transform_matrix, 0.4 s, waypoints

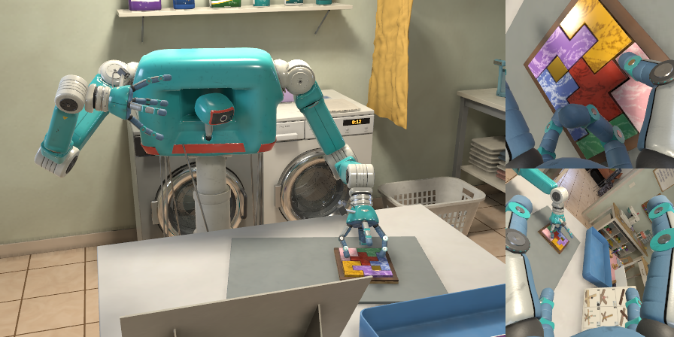R 427 -92 443, -7 98 -19, 99 8 8, 126, tips 0 -73 123, 72 0 123, 0 72 123, -72 0 123. L 446 415 39, 59 -4 -81, -8 -100 -1, 75, tips 0 45 123, 97 0 107, 0 -44 123, 17 0 79. Camera 1769 74 765, -94 3 -34, 4 100 -1
right matrix: -0.099 0.993 -0.066 0.427 0.182 0.084 0.980 -0.092 0.978 0.085 -0.189 0.443; gripper: 0.126; thumb: 0.000 -0.073 0.123; index: 0.072 0.000 0.123; middle: 0.000 0.072 0.123; ring: -0.072 0.000 0.123
left matrix: 0.803 -0.079 0.591 0.446 -0.070 -0.997 -0.039 0.415 0.592 -0.010 -0.806 0.039; gripper: 0.075; thumb: 0.000 0.045 0.123; index: 0.097 0.000 0.107; middle: 0.000 -0.044 0.123; ring: 0.017 0.000 0.079

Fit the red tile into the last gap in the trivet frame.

right matrix: -0.100 0.993 -0.066 0.428 0.182 0.084 0.980 -0.092 0.978 0.086 -0.189 0.443
left matrix: 0.803 -0.079 0.591 0.447 -0.070 -0.997 -0.039 0.415 0.592 -0.010 -0.806 0.039; gripper: 0.087; thumb: 0.000 0.050 0.123; middle: 0.000 -0.049 0.123; ring: 0.017 0.000 0.080
